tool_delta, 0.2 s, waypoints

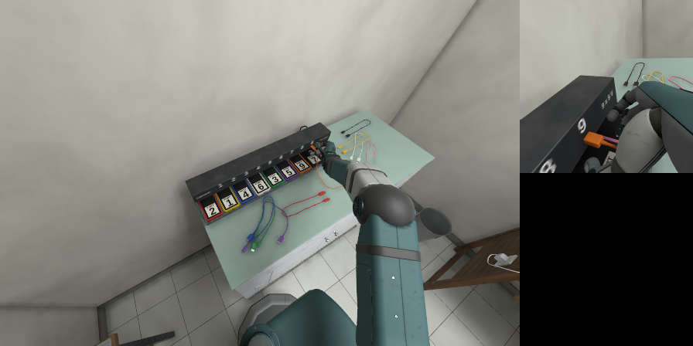R 267 694 632, -45 64 62, 80 0 59, 38, tips 14 11 116, 15 83 117, 6 44 76. Base. Head 60 55. Camera 784, 0 82 57, 100 0 0

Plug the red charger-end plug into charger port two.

R503482476501498498504t500498501i500503501m500500499 B500500500
